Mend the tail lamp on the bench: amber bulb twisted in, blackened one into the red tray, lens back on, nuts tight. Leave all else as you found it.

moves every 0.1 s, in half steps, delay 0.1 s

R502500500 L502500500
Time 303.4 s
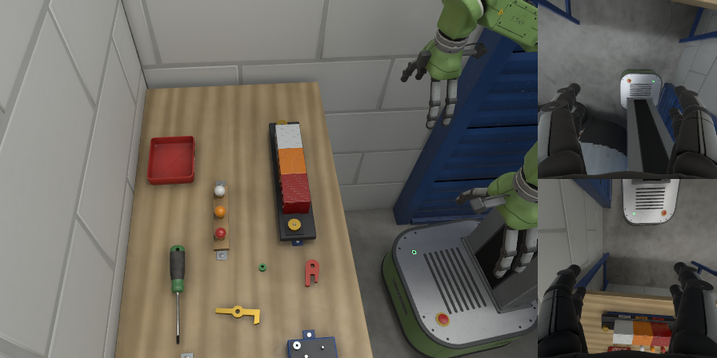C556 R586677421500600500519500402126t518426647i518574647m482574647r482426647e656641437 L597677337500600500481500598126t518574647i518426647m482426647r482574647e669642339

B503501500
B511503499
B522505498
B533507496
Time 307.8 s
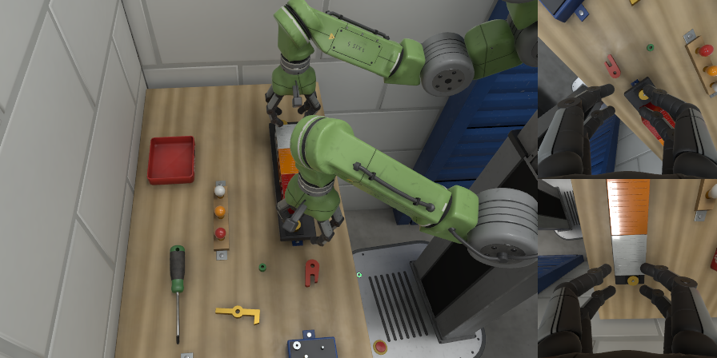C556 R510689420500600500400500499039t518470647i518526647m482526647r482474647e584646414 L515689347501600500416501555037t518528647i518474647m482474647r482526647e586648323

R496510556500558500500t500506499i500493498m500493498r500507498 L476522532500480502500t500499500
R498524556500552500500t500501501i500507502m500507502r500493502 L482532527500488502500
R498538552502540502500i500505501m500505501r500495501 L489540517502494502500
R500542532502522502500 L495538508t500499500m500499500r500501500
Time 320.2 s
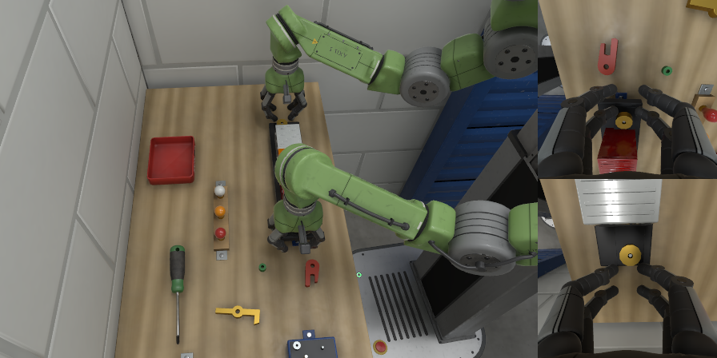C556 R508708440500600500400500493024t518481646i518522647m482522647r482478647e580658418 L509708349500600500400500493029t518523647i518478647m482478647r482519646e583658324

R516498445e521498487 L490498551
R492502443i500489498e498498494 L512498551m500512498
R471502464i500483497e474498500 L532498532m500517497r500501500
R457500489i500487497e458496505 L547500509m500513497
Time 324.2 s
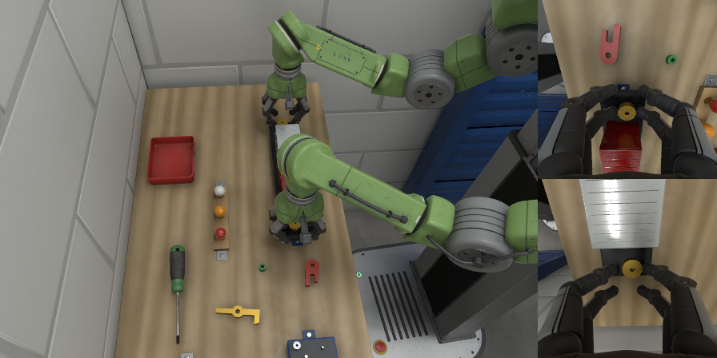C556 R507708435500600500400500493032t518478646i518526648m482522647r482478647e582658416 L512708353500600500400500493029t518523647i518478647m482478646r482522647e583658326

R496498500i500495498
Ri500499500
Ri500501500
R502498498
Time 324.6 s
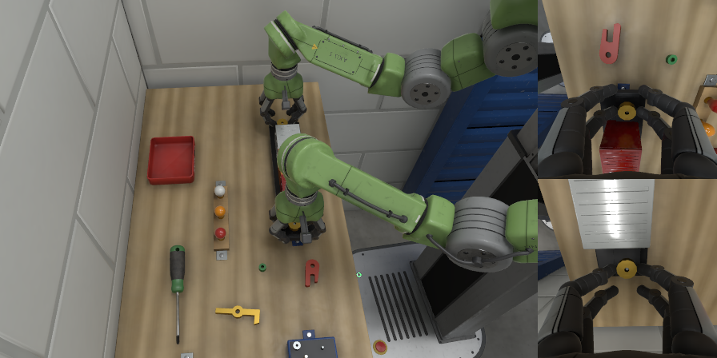C556 R506708435500600500400500493027t518478646i518521646m482522647r482478647e580658417 L512708354500600500400500493029t518523647i518478647m482478646r482522647e583658326

hold
R502498498
hold
R504498498
hold
R502498498
hold
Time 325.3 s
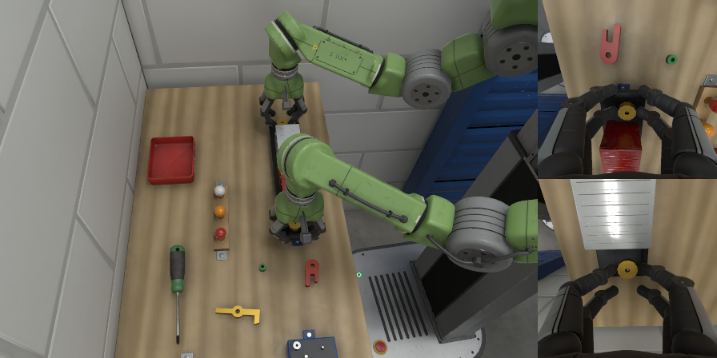C556 R506708435500600500400500493028t518478646i518522646m482522647r482478647e580658417 L512708354500600500400500493029t518523647i518478647m482478646r482522647e583658326

R502500498t500504500i500495500m500495500r500505500 L502500498t500495500i500506500m500504500r500494500
R502502498 L502502498
R502502498t500504500i500499500m500495500r500505500 L502504500t500495500i500506500m500504500r500494500
Rt500499500i500501500m500495500r500505500 Lt500495500i500505499m500499500r500500499
Rt500503499i500495499m500496499r500504499 Lt500499499m500503499r500496498
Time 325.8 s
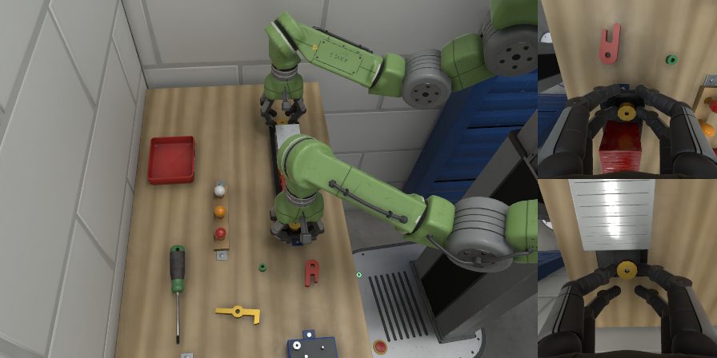C556 R506708435500600500400500493024t518480647i518521647m482518647r482483647e580658417 L512708353500600500400500493019t518518647i518483647m482480647r482519647e583658326

Rt500507497i500487496m500491496r500509496 Lt500496498i500507497m500508497r500490496
R502498500t500511496i500482494m500487494r500513494 L504498498t500494497i500512495m500514495r500484495
R502494500t500511496 L504492498t500492496i500513494m500517494r500482493
R502490498500494502500t500511496i500484494 L504490498500496500500t500494498i500509496r500482494
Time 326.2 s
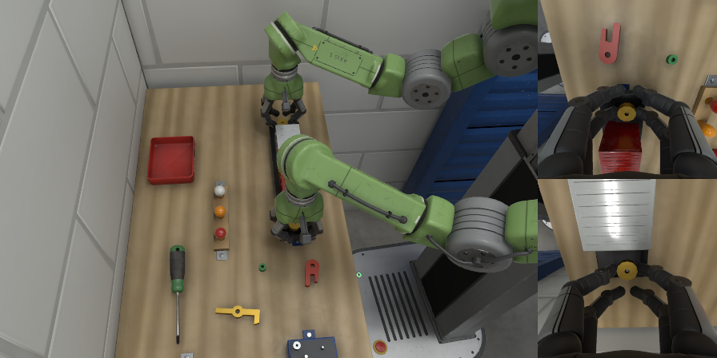C556 R506708435500600500400500493022t518481646i518519646m482509643r482491643e580658417 L512709354500600500400500493007t518513645i518490644m482481646r482518646e583658326

R502492498500486502500i500484494 L504492500500486500500
R500494498500478500500 L506494500500476500500t500501501i500499501m500511497r500486496
R496496498500468500500 L508496501500468500500t500506502i500492503m500504499r500493498
R498492498500470500500 L508494499500472500500
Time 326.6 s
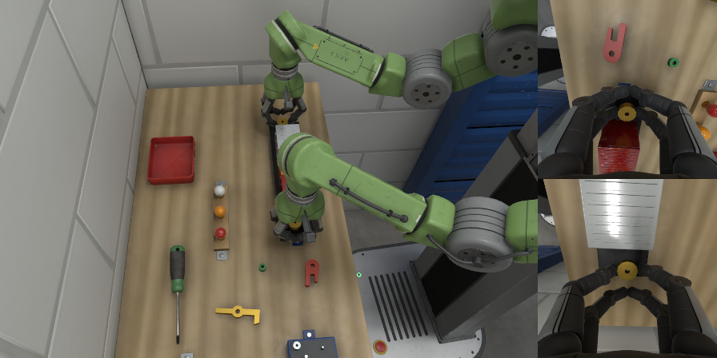C556 R506707435500600500401500484021t518482646i518519646m482506642r482494642e580658417 L512707354500600500401500484000t518509644i518496642m482481646r482518647e583658326

R500486498 L504488498t500501500i500499501m500510497r500488496
R502478498 L502480498500496500500t500494498i500508497m500516494r500482493
R502472498 L502472500
R502476498 L502476500t500495498
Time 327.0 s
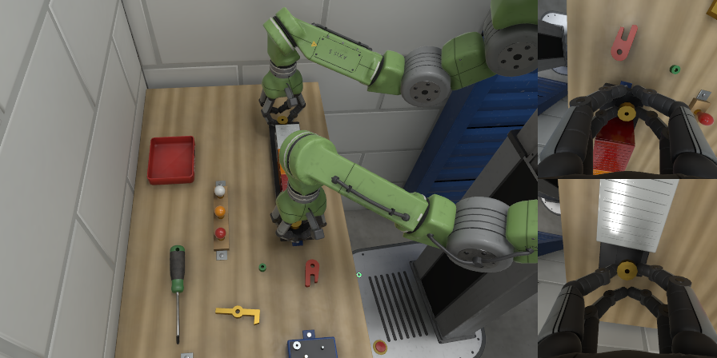C556 R505705435500600500404500472021t518482646i518519646m482506642r482494642e579657417 L513705354500600500404500471004t518512644i518493644m482481646r482518647e583658326

L502488498
Lt500504502i500494502m500507498r500492498
Lt500506502i500492503m500505499r500494498
Lt500505502
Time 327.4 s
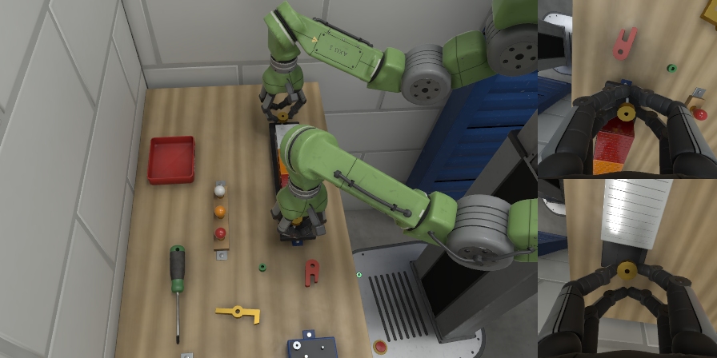C556 R505702435500600500404500472021t518482646i518519646m482506642r482494642e579656417 L513702354500600500404500471000t518510644i518495642m482481646r482518647e583657326

Lt500499499i500502499m500511496r500488495
Lt500493497i500510495m500517493r500483493
hold
Li500506498
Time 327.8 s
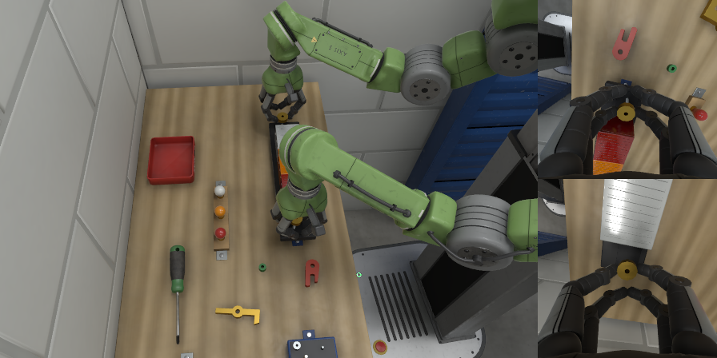C556 R505702434500600500404500472021t518482646i518519646m482506642r482494642e579656417 L513702354500600500404500471002t518511644i518493643m482480647r482517646e583657326

Lt500499500i500502500m500515495r500484494
Lt500506503i500492504m500505499r500495499
R502498500 Lt500505502i500492503
R502498504 L503498488i500494502m500506498r500493498
R501498512 L504498474t500497498i500504498m500513495r500487495
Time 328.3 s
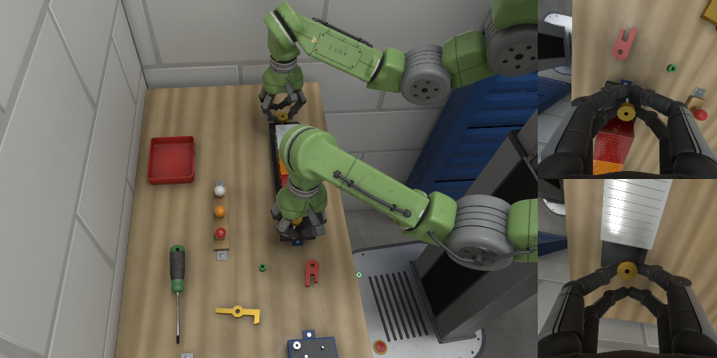C556 R505702435500600500404500472021t518482646i518519646m482506642r482494642e579656417 L513703354500600500404500471006t518513645i518492644m482480647r482518647e583657326

R500500526 L504500448t500493497i500510496m500517494r500482493
R497500540 L502500422
R496504552 L501500404i500505498
R496510560 L501502398t500499500i500501499m500514495r500485494
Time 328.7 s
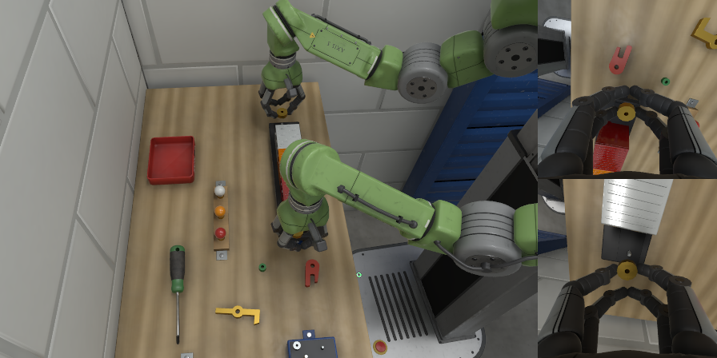C556 R505703440500600500404500472021t518482646i518519646m482506642r482494642e577655418 L513703344500600500404500471000t518509643i518496642m482480646r482517647e585658323

R496526554 L501502396t500506503i500492503m500505499r500495499
R497546536 L503506398t500505502r500495498
R501554518 L502528418i500495502m500506498r500493498
R502550504 L502556442t500497498i500504498m500513495r500487495
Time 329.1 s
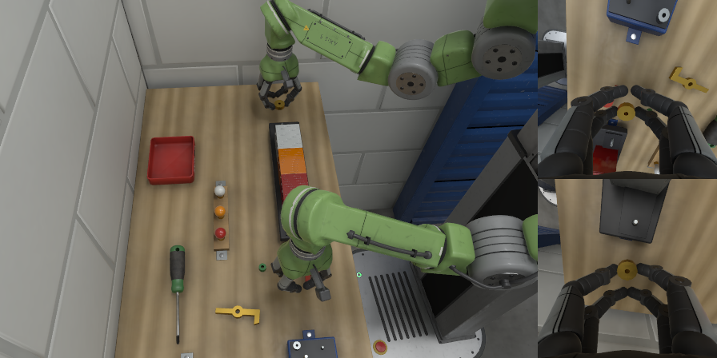C556 R504708450500600500404500472021t518482646i518519646m482506642r482494642e574657422 L513703323500600500404500471006t518513645i518491644m482480647r482518647e588658317

R502536500 L502564468t500493497i500510496m500517494r500483493
R502526498 L503556488
R502516500 L502540498i500505498
R502512498t500509497i500486495m500496499 L502526500
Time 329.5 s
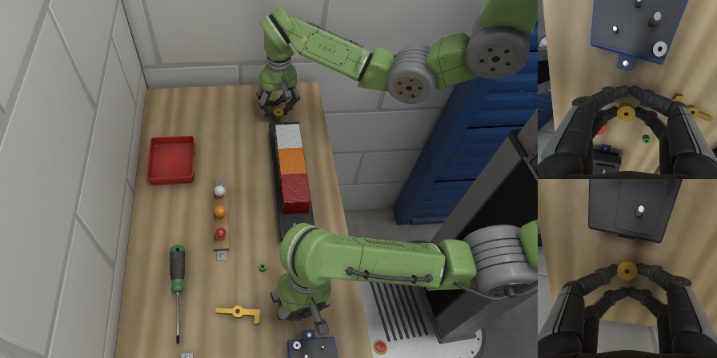C556 R503717451500600500404500472021t518482646i518519646m482506642r482494642e575659422 L513715315501600500404501471000t518509643i518496642m482480646r482517646e589661315

R502506500t500504499i500494498m500498499r500502499 L502512500t500501500i500499500m500513495r500488495
R502502498t500499500i500501500m500501500r500499500 Lt500508502i500489503m500504498r500498498
Rt500499500 Lt500514503i500481504m500496500r500506500
Rt500498500i500502500m500502500r500498500 Lt500514503i500481504m500494500r500507500
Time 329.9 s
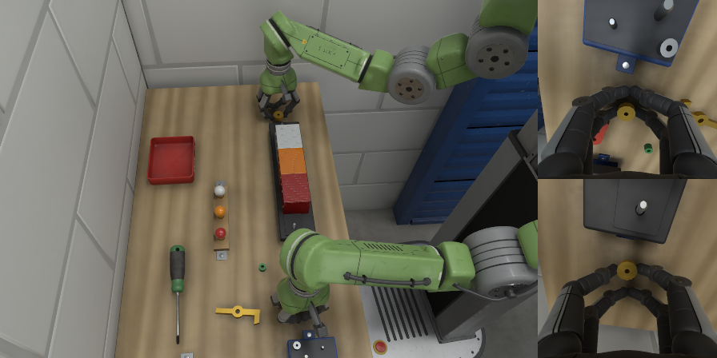C556 R503719451500600500404500472023t518481646i518520647m482507643r482493643e575660421 L513719315501600500404501471001t518511644i518494643m482480646r482518646e589662315

Rt500498500i500502500m500503500r500498500 Lm500494501r500507501
Rt500496500i500504500m500506501r500494501
Rt500496500i500504500m500512503r500488503 Lm500499500r500502500
Ri500502500m500513503r500487503
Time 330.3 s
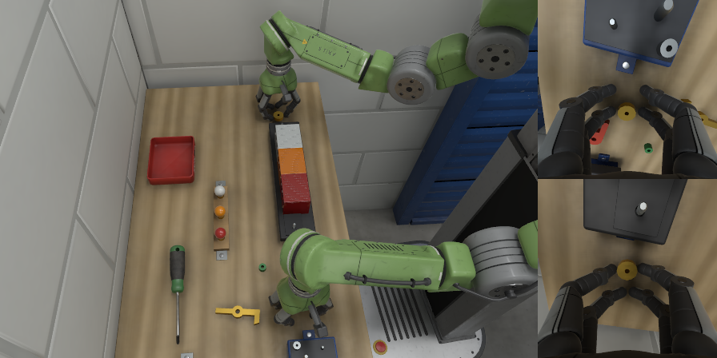C556 R503719451500600500404500472029t518478646i518523647m482510643r482490643e575660421 L513719315500600500404500471033t518525646i518476646m482475647r482525647e590662315

Rt500499500i500501500m500511503r500489503 Lr500499500
L502490500
Rm500504501r500496501 L502476500
L502450500500502500500
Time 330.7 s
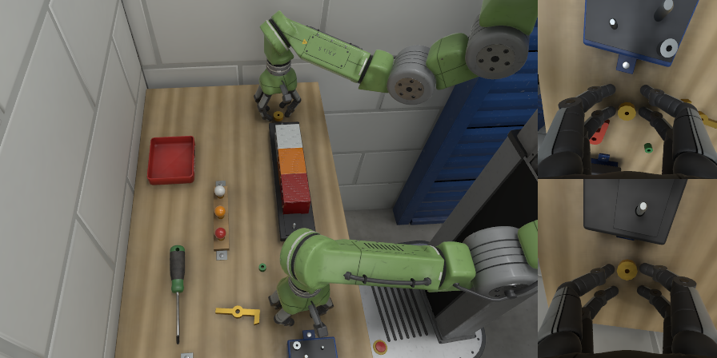C556 R503719451500600500404500472034t518475646i518525647m482523646r482478646e575660421 L513718315500600500404500471034t518525647i518475647m482475646r482525647e590662315

L502422500500504500500
Rr500499500 L501406514500506500500
L501404538500506500500
L501424564500508500500t500506500i500494500m500495500r500506500
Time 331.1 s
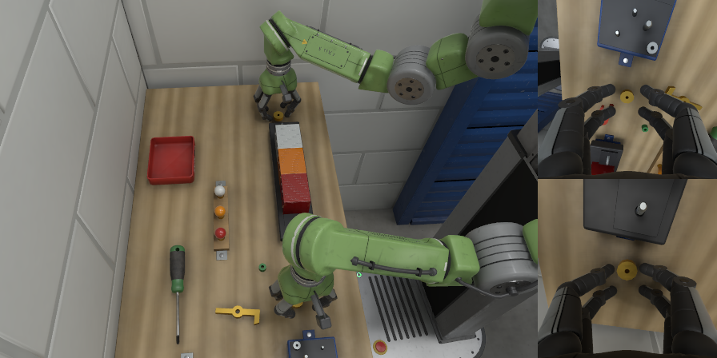C556 R503719451500600500404500472034t518475646i518525647m482525647r482476647e575660421 L513704316500600500404500474034t518525647i518475647m482475646r482525647e588658316

L500452590500508498500t500511500i500488500m500489500r500511500
L498480606500508498500t500516500i500484500m500484500r500516500
L498492612500508500500t500516500i500483500m500483500r500517500
L498498610502508500500
